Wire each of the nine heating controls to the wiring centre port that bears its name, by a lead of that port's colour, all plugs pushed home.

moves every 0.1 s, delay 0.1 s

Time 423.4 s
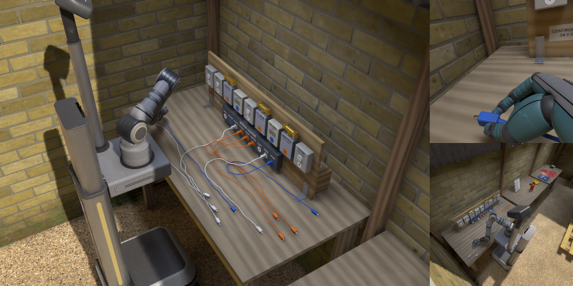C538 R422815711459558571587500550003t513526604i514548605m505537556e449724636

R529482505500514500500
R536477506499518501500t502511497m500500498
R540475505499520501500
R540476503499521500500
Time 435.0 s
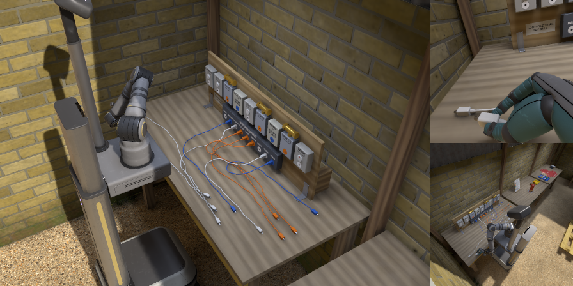C538 R390816705482557580598500522004t512526605i514548606m505537555e418728650

R524494508500507500500
R538490513500512501500
R548487517500515501500
R555486519500517500500
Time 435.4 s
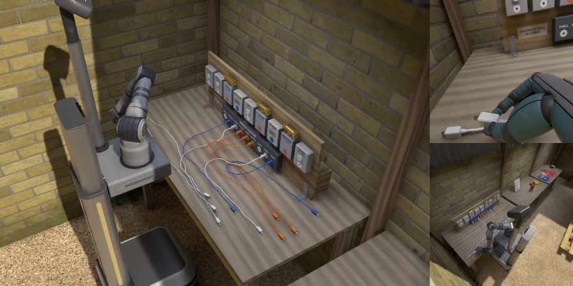C538 R399813709490557581599500512004t513526605i514548606m506537554e422728649

R557486520500518500500
R558486520500519500500
R558486518500519500500
R560487514500520500500
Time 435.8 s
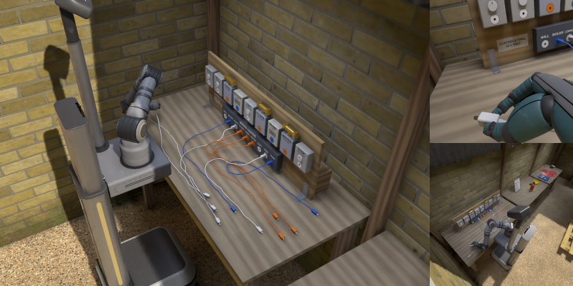C538 R424808718512558581599500485004t513526605i514548606m506537554e430725646

R560489508500520500500
R561491500499521500500
R560493492499521500500
R559496483500521500500
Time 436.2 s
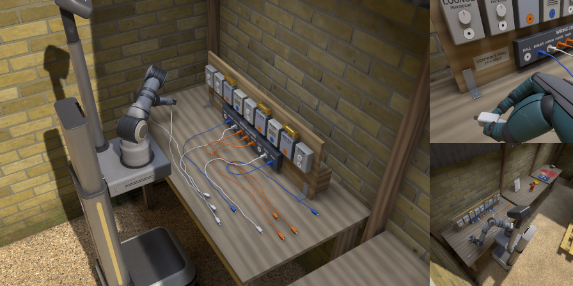C538 R447804719533558574591500460004t513526605i514548606m506537554e436725644

R557498476500520500500e520502492
R554500469500520500500
R551503465500519500500
R549504462500519500500
